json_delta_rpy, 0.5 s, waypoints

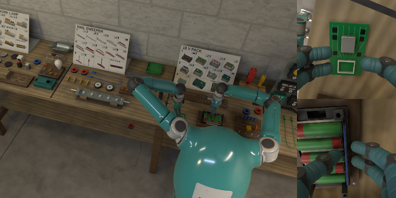R 425 23 66, 2 1 -100, 100 0 2, 13, tips 0 -16 145, 12 14 147, -12 14 147. L 347 263 59, 0 -1 -100, 96 28 0, 33, tips 0 25 129, 12 -25 131, -12 -25 130. Base. Camera -785 262 1485, 64 11 -76, 23 -97 6

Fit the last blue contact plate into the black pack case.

{"right": {"position": {"x": 8.0, "y": -45.8, "z": 25.6}, "grip": 0.12, "thumb": {"thumb_x": 0.0, "thumb_y": -1.0, "thumb_z": 0.0}, "index": {"index_x": 0.0, "index_y": 1.5, "index_z": 0.0}, "middle": {"middle_x": 0.0, "middle_y": 2.0, "middle_z": 0.0}}, "left": {"thumb": {"thumb_x": 0.0, "thumb_y": 0.5, "thumb_z": 0.0}, "index": {"index_x": 0.0, "index_y": -0.1, "index_z": -0.1}, "middle": {"middle_x": 0.0, "middle_y": -0.1, "middle_z": -0.1}}, "base": {"forward": 0.0, "left": 0.1, "turn_left": 0.0}}
